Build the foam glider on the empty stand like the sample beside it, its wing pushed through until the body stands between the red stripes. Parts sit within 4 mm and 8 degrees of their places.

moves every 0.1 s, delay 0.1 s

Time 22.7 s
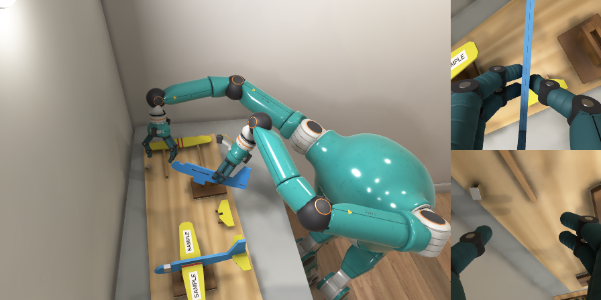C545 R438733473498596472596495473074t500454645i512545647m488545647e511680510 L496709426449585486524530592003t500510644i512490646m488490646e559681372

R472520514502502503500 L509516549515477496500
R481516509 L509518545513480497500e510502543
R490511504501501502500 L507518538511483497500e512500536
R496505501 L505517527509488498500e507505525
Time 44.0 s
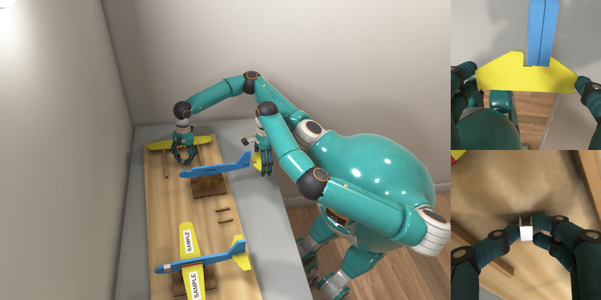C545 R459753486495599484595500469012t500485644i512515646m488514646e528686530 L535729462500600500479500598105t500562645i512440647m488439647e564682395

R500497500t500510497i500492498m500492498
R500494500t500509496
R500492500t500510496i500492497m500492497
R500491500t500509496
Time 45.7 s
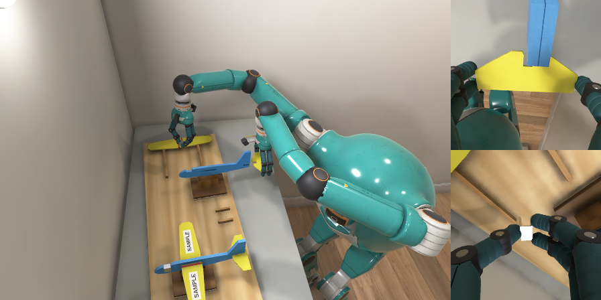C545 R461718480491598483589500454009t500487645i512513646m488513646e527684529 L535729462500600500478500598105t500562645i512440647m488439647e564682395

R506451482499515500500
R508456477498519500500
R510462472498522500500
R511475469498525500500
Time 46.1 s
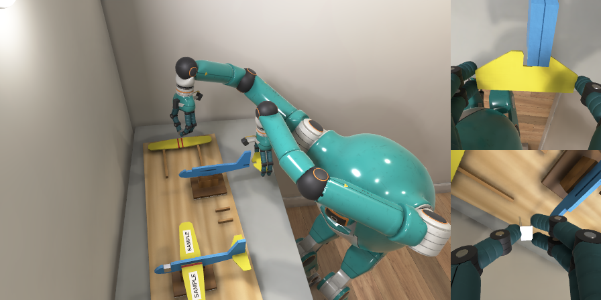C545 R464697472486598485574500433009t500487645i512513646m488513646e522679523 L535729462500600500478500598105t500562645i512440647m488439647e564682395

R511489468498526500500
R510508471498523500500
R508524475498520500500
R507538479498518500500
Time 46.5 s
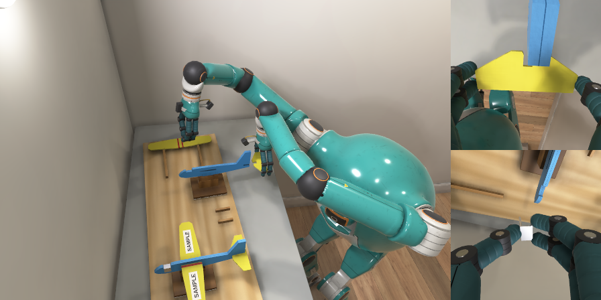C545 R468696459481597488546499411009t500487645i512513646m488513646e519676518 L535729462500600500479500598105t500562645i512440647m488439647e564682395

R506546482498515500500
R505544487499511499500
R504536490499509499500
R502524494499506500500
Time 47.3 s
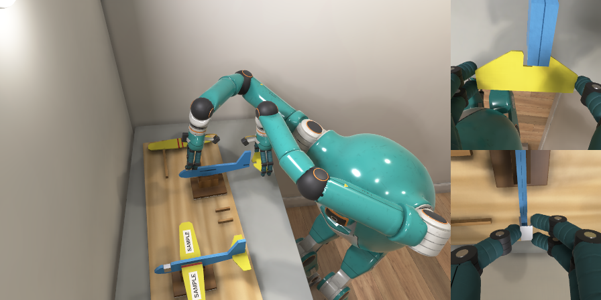C545 R471719450478597492523497403009t500487645i512513646m488513646e519679519 L535729462500600500479500598105t500562645i512440647m488439647e564682395

hold
R499502500500500499500
R498504500500501498500
R497507500501501497500
R497510500502501497500
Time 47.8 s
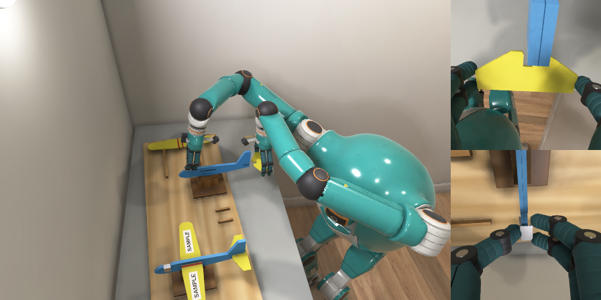C545 R470720450479598492522496403009t500487645i512513646m488513646e518679519 L535729462500600500478500598105t500562645i512440647m488439647e564682395

R498511500
R499510500500500499500
R499509500500500499500
R499510500
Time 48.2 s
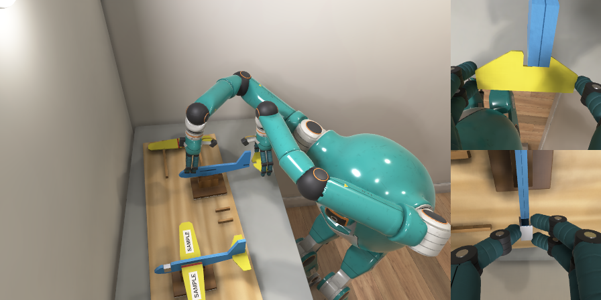C545 R469724450482598493521497402009t500487645i512513646m488513646e517679518 L535729462500600500478500598105t500562645i512440647m488439647e564682395

R500509500
R500508500500500499500
R499506500501500498500
R499504499
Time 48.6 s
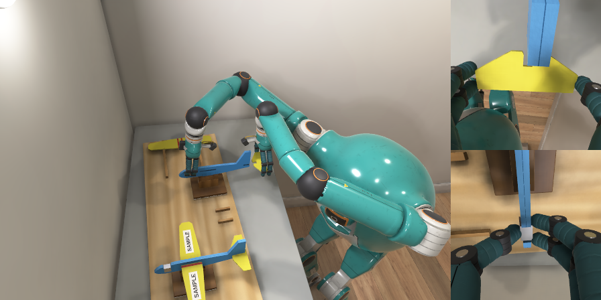C545 R469728450483598494521497402009t500487645i512513646m488513646e517680518 L535729462500600500479500598105t500562645i512440647m488439647e564682395

R500501499500500499500
hold
hold
hold
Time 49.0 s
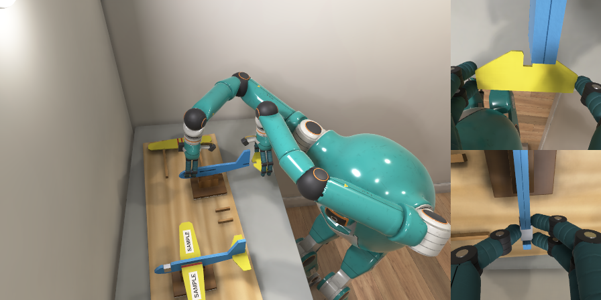C545 R469729450485599494521497402009t500487645i512513646m488513646e517680517 L535729462500600500479500598105t500562645i512440647m488439647e564682395

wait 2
Rt500505499i500496499m500496499 L497500500
Rt500501500i500499500m500499500 L493499500
R500496500t500498500i500502500m500502500 L490499499500500499500
R500492501t500497500i500503500m500503500 L488499499
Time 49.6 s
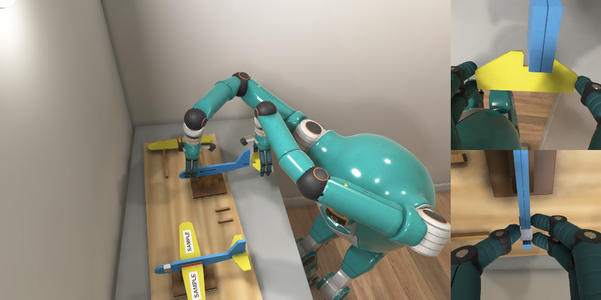C545 R469729450485599494521497402010t500487645i512514647m488513647e517680517 L534729462500600500478500598105t500562645i512440647m488439647e564682396

R498487505t500496500i500504500m500504500 L488499499
R494483511501500499500t500492500i500508500m500508500 L490499499501499500500
R488482519t500484500i500515500m500516500 L492500499
R483484527501500498500t500477500i500522500m500522500 L492500498
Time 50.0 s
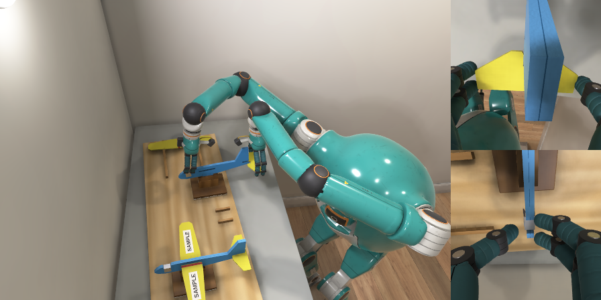C545 R468724453486599495521498402019t500482645i512518647m488518647e517679518 L529728462501600501478499598105t500562645i512440647m488439647e565682398

R479490536501500498500t500473500i500527500m500527500 L492500498
R478498542501500498500t500472500i500529500m500528500 L491500498
R482504547502500498500t500474500i500527500m500527500 L490501498
R486508548502500498500m500518499 L490500498
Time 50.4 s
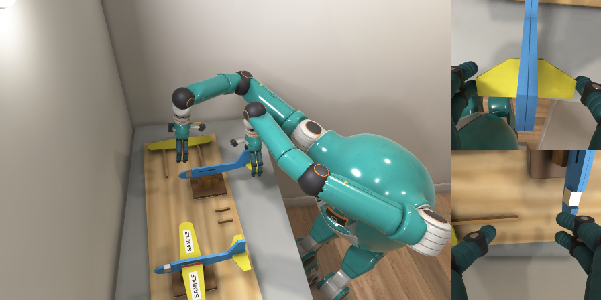C545 R460719467489599495521498402074t500454646i512545647m488545647e519680520 L525728461501600501478499597105t500562645i512441647m488439647e565682399

R491511549502500497500i500509499 L493500498t500501500i500497500m500498499
R495514549502500497500 L495500499t500502500i500496500
R500517549502500498500e514509516 L497500499
R504520548502500498500e516510516 Lm500499500
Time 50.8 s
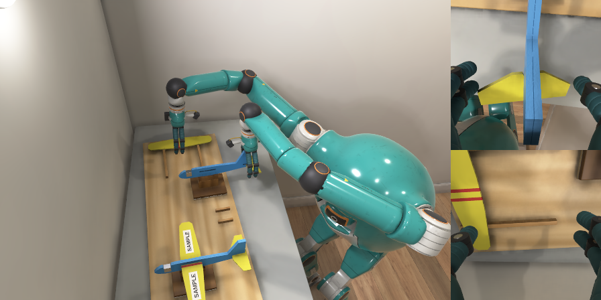C545 R456724488494600498521499402108t500437646i512562647m488562647e524681525 L522728460501600501478499597107t500562646i512439647m488438647e566683402

R508524546502500498500 Lt500501500
R511526542502500498500
R511523533
R509521526501500499500
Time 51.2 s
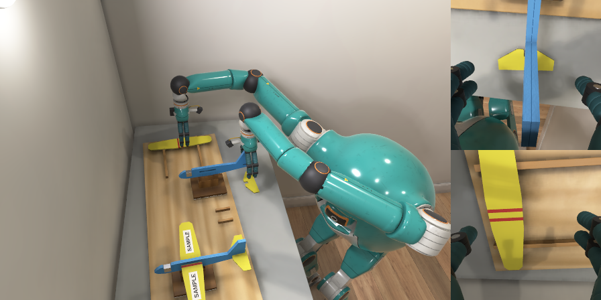C545 R459734508497600500522501402109t500437646i512562647m488563646e531685532 L522728460501600501478499597110t500564645i512437647m488437647e566683402

R506517516
R503512508
R501506503
R500501501
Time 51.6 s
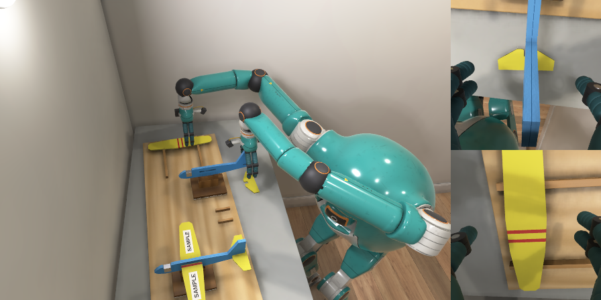C545 R462741516498600500522501402109t500437646i512562647m488563646e536686535 L522728460501600501478499597110t500564645i512437647m488437647e566683402

hold
hold
R500500500500500499500 L505499501500498500500t500491500i500508500m500508500
L512497502500494500500t500487500i500511500m500512500
R500500499 L522495502500489500500i500511500m500512500
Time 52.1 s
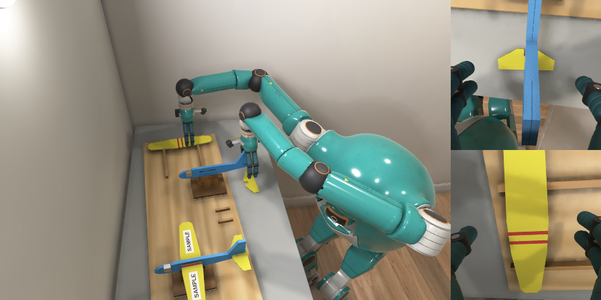C545 R462742516498600501522501402109t500437646i512562647m488563646e535686535 L523728460501600501476499597108t500563646i512438647m488438647e566683401

R500499499499500500500 L531494502500484499500t500493500i500511500m500512500
R500499499 L537493503501479499500t500496500i500511500m500512500
L539494503501475499500t500496500i500512500m500512500
L534497500501473499500t500494500i500512500m500512500
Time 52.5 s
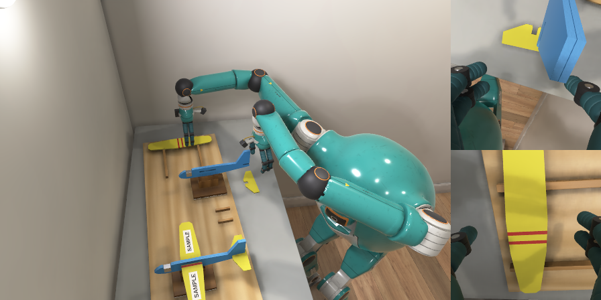C545 R462742516499600500522500402109t500437646i512562647m488563646e535686535 L535725461501600502455498589081t500551646i512452647m488453647e564680393

L527501499501472498500t500492500i500512500m500512500
L517506497500471498500t500491500i500512500m500512500
L510510496500470498500t500491500i500505500m500505500
L504512494501471499500t500489500i500505500m500505500
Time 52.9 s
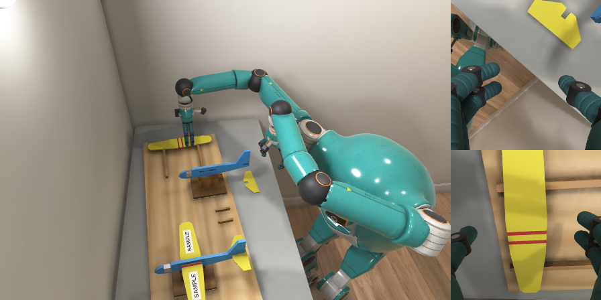C545 R462742516499600500522500402109t500437646i512562647m488563646e535686535 L547726461501600504422498563060t500544646i512466647m488467647e562678387

L498514493501471499500t500488500i500504500
L490517491501472499500t500498499i500504499m500504499
L482521490501473499500t500498500i500502500m500501500
L474525489501474499500t500498500i500502500m500502500
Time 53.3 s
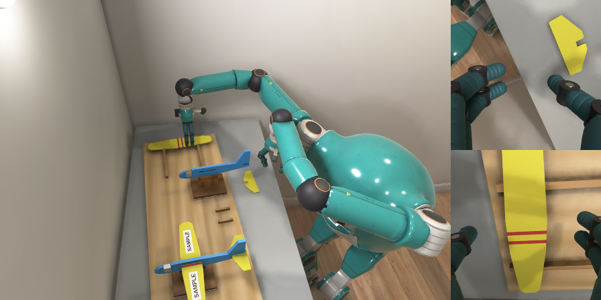C545 R462742516499600500522500402109t500437646i512562647m488563646e535686535 L546732458501600506403499525044t500532646i512471647m488472647e561679383

L469528489500476499500t500492499i500504499m500504499
L471527490500481500500t500499500i500501500m500501500
L477523492501486500500t500499500i500499500m500499500
L485518495500491500500
